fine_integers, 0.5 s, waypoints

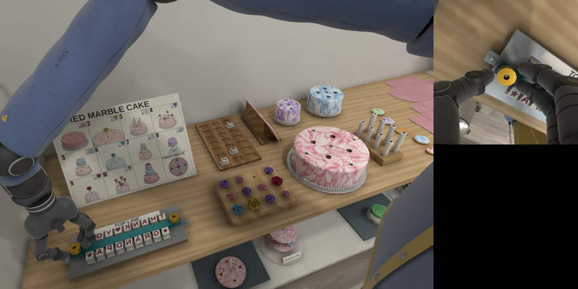R 798 190 908, 0 0 -100, -12 -99 0, 33, tips 0 -28 177, 15 27 178, -15 27 178. Camera 244 271 1563, 46 -62 -64, -82 -57 -3
79842,19000,90811,31344,-1859,-10,3293,0,-2842,17674,1517,2704,17829,-1517,2698,17838

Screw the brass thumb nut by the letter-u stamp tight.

79708,18854,90831,27962,14259,-24,3298,0,-2971,17677,1517,2711,17824,-1517,2706,17832
